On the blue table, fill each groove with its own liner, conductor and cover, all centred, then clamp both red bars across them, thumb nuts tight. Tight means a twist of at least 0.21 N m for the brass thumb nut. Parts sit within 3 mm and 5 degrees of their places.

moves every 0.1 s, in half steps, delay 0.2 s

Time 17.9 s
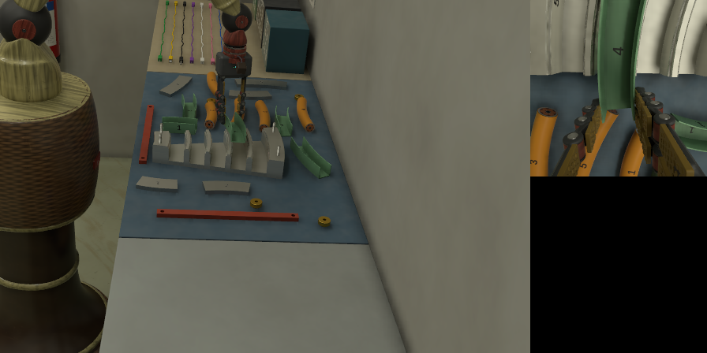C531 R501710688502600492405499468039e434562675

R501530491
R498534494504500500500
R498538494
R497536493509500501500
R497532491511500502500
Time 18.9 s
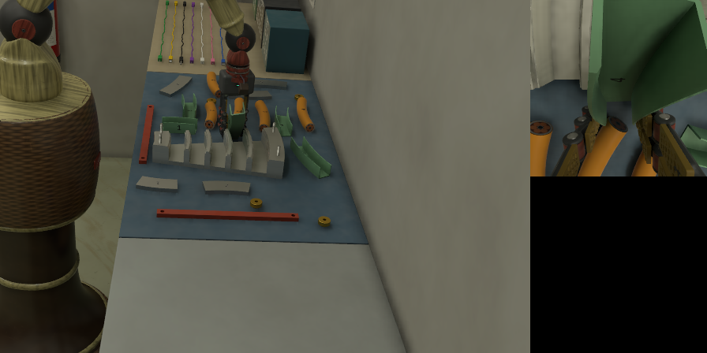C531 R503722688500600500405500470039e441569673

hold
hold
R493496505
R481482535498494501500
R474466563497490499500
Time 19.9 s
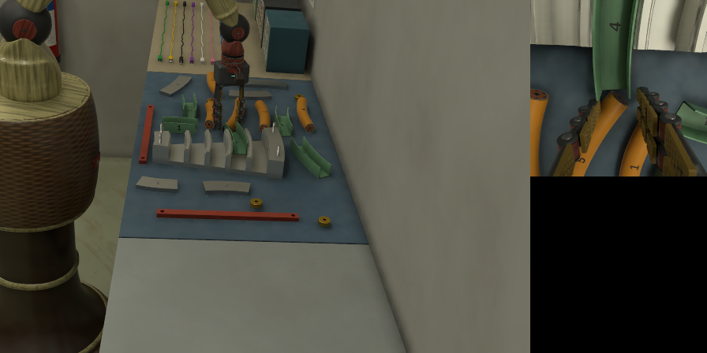C531 R500718697501600500406501465047e439566678

R514494452500510500500
R507494467499508498500
R503496484499506498500
R499498498
R498494505
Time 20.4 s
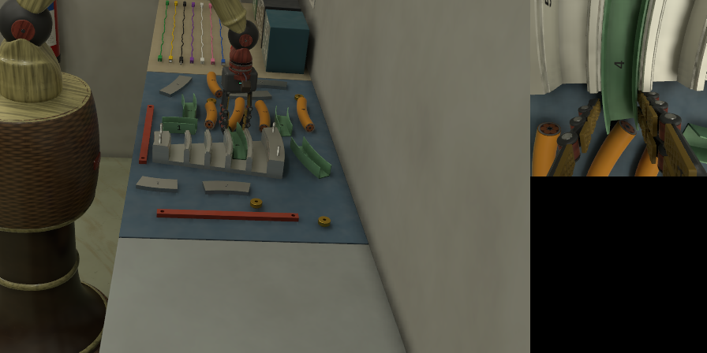C531 R505719686500600501404500472047e441567672

R496474506
R493454503
R489446498500498500500
R486454497500496500500
R492472496
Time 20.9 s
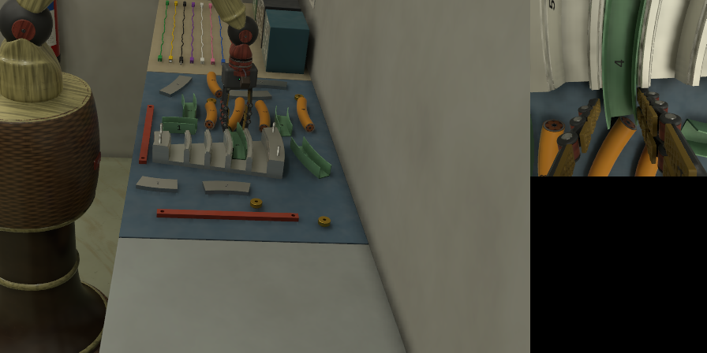C531 R505715687501600500404501474047e438565672

R495488498
hold
hold
R494498530501494502500
R492502559501488502500
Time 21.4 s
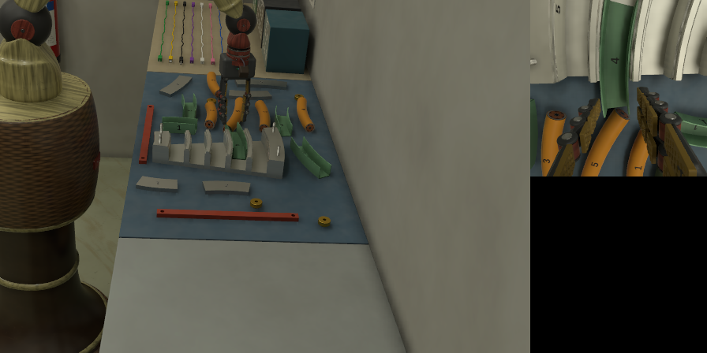C531 R503709687501600500404501472047e435561671

R492522569500486500500
R491544557500486500500
R492556531
R498548505
R507528478502504499500
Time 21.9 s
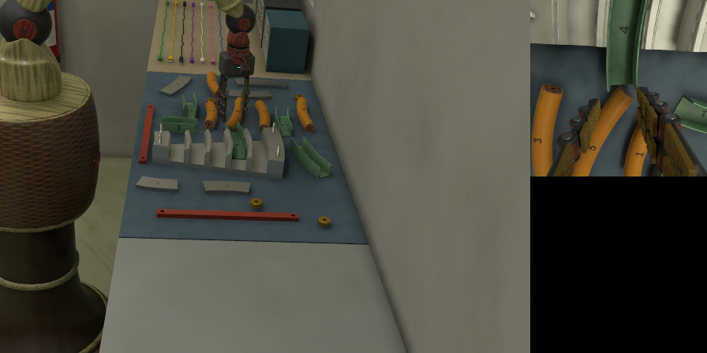C531 R502714699500600500407500463047e437565678

R513522461502506499500
R520508452501510497500
R519498453501510497500
R515496454501510497500
R512496457501510497500
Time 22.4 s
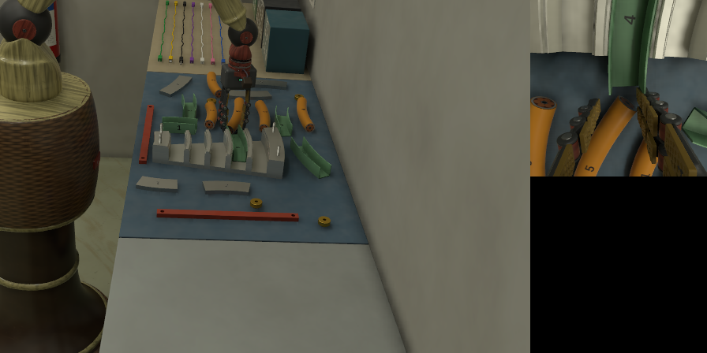C531 R505721694499600500406499467048e442569676

R508494469499508498500
R504496482499506498500
R499496498
R496494506
R496478506
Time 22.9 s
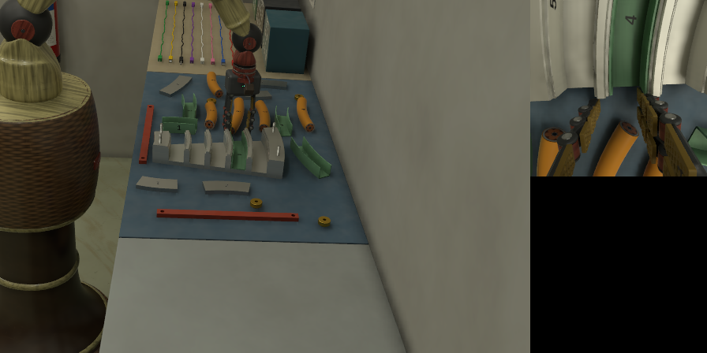C531 R507720686500600501404500473047e443569672

R496460501
R495444498500498500500
R492442496
R491446499500498500500
R491458499500498500500
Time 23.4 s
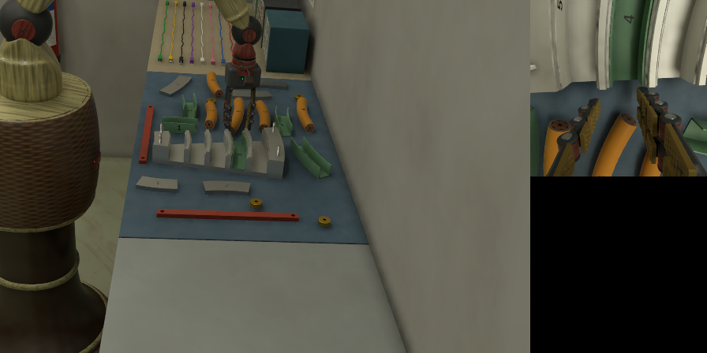C531 R507714687500600500404500474047e440566672

R493476498
hold
R497498497
hold
hold
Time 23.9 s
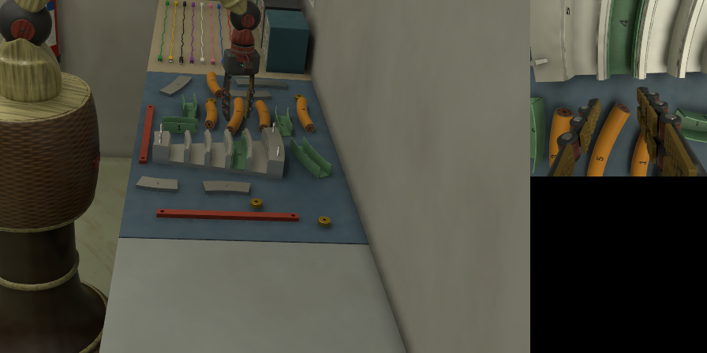C531 R505706687500600500404500472047e435561671

hold
hold
R497496497
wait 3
R493474503500500500506
R483454511500502500500
R458452531500508500500
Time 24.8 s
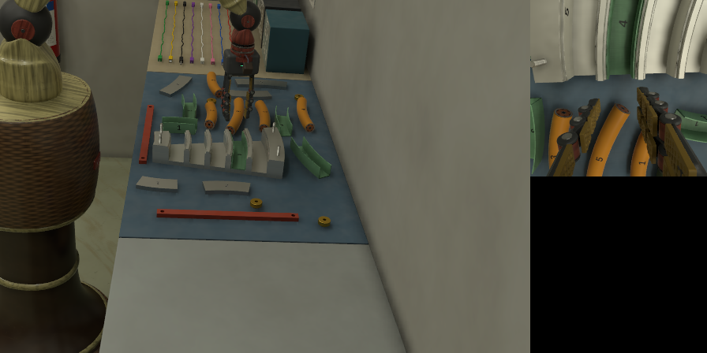C531 R505706687500600500404500472047e434561671

R432472547500516500500
R417488559500520500500
R417494563500520500500
R416498561501520502500
R418500560501522502500
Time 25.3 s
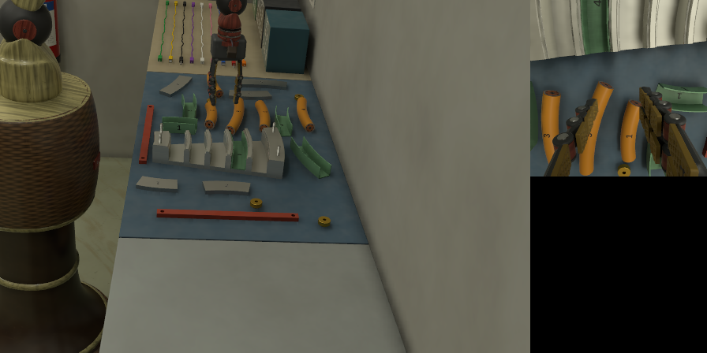C531 R493699696501600500402501481053e423554674

R417506559501522502500
R421518557501520502500
R434538546503514501500
R452552533503510501500
R474554516
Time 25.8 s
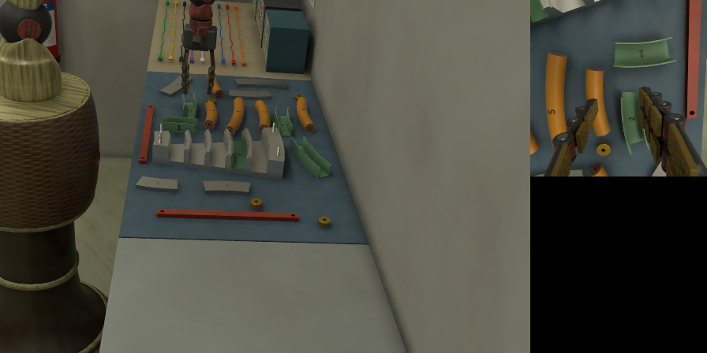C531 R473700712501600499400501500053e413551681

R489544504
R497524499
hold
hold
hold
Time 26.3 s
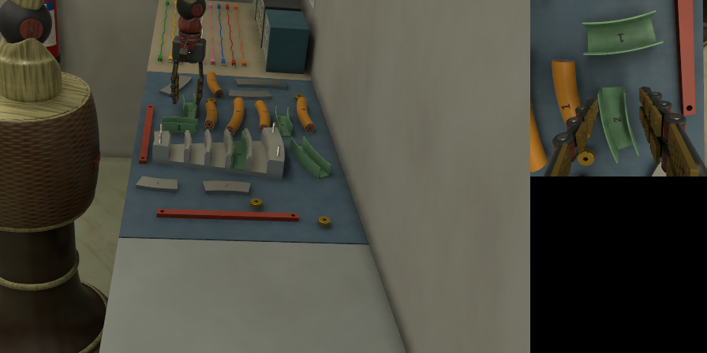C531 R467712717500600500400500504053e417556686

hold
R509508501500496500500
R516520503500492500500
R513534501
R504540499
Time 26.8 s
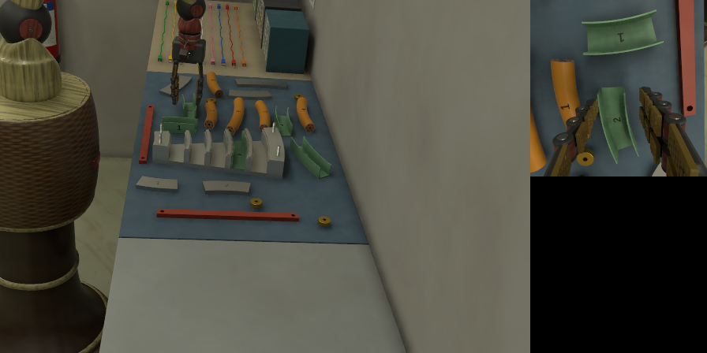C531 R467713717500600500400500503053e418556687

R497536499499498498500
R495526498
R495512498
hold
hold
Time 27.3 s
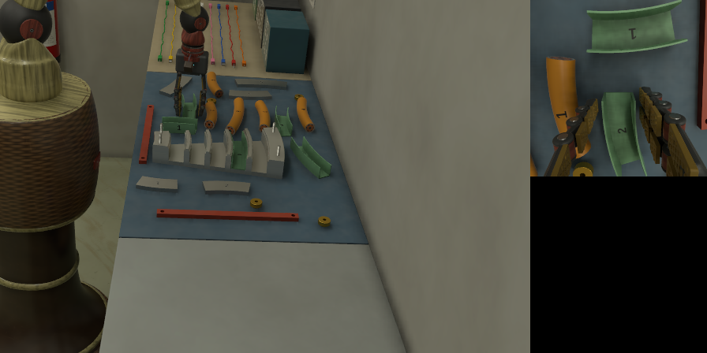C531 R469722717500600500400500499053e424562690

R499496498500500500475
hold
hold
hold
hold
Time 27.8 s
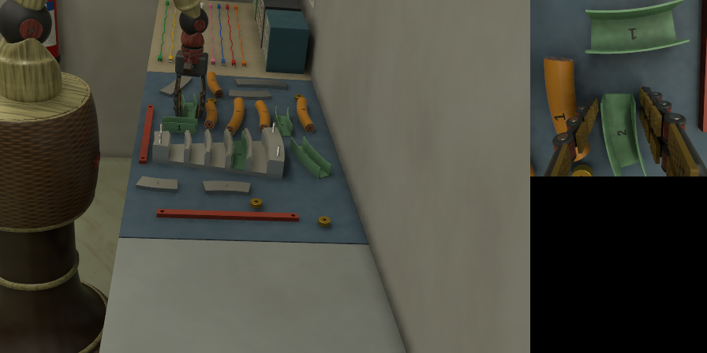C531 R469723717500600500400500499053e425563691

hold
hold
hold
hold
hold
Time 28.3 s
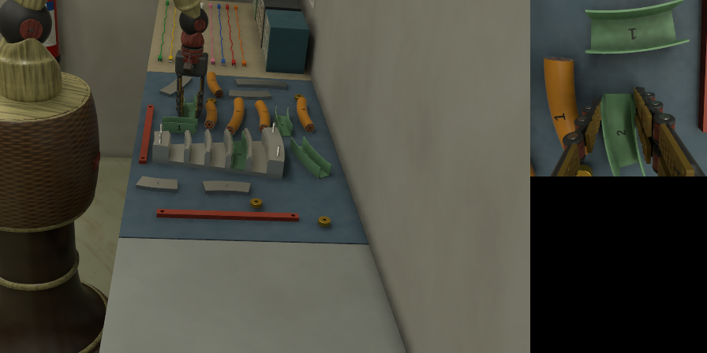C531 R469723717500600500400500499039e425563691

R497492499
R497468499
R499438498
R501408491502502499500
R501398478503504501500
R505404456503506501500
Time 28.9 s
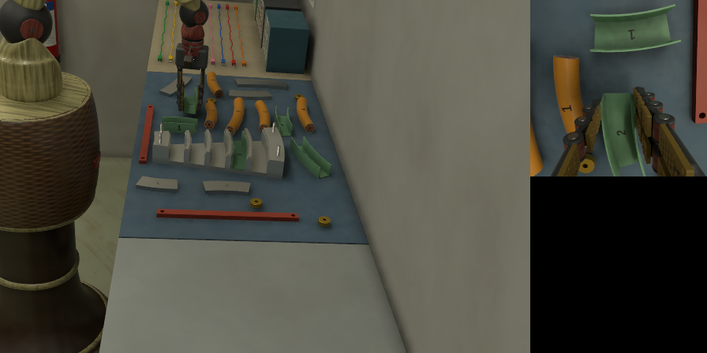C531 R469715717501600500400501499038e421559689

R508422429503506501500
R514448405502506499500
R514470394500506500500
R514486388500506500500
R514494388500508500500
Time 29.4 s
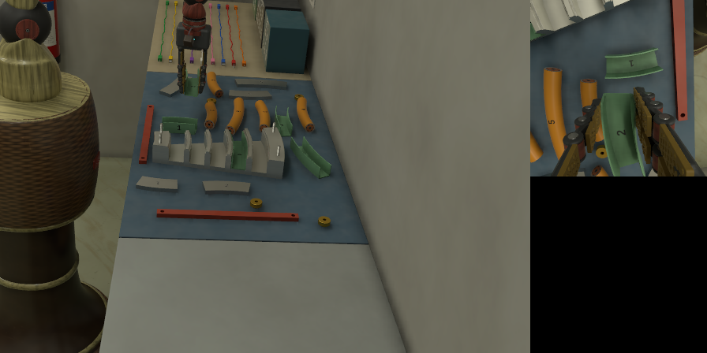C531 R471696701501600503400501504038e409548675

R514498388502508499500
R513498386502508499500
R513498386502506499500
R513498386500506500500
R515498386500506500500
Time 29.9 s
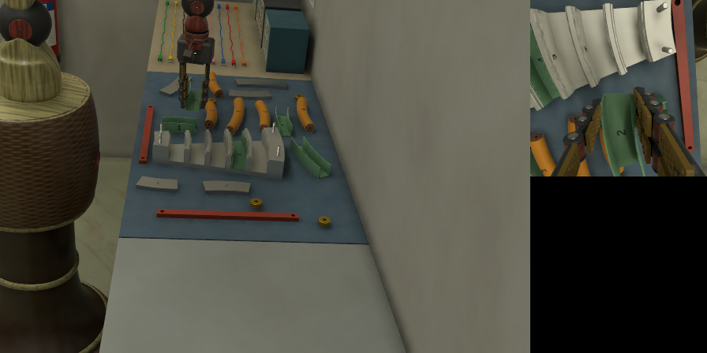C531 R475695673501600506401500511038e408546663

R515500386500506500500
R513504386500506500500
R513512393499506498500
R510534417
R505552449
